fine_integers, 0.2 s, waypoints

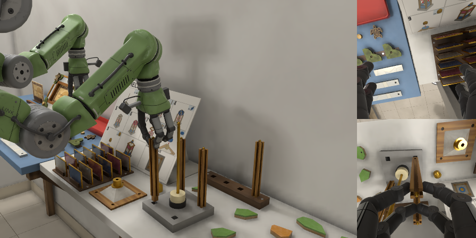R 449 -92 209, 18 5 -98, -17 99 2, 11, tips 18 -13 146, 18 14 146, -18 6 143, -18 -5 143. L 360 401 223, 0 0 -100, 0 -100 0, 126, tips 18 74 147, 18 -74 147, -18 -74 147, -18 74 147. Base. Camera 60 -925 561, 45 84 -30, 88 -47 1
44913,-9192,20925,-2466,29451,510,1115,1802,-1338,14563,1842,1378,14602,-1842,574,14297,-1842,-522,14274,35998,40140,22330,31414,-5,-30,12610,1842,7400,14658,1842,-7408,14654,-1842,-7408,14653,-1842,7407,14654,0,0,0

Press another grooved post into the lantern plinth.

44673,-9225,20920,-2331,29473,767,0,1803,-22,13979,1842,-721,13672,-1842,-600,13668,-1842,634,13650,35961,40127,22342,31417,-5,-35,12610,1842,7400,14657,1842,-7408,14654,-1842,-7408,14653,-1842,7407,14654,-14,-3,1
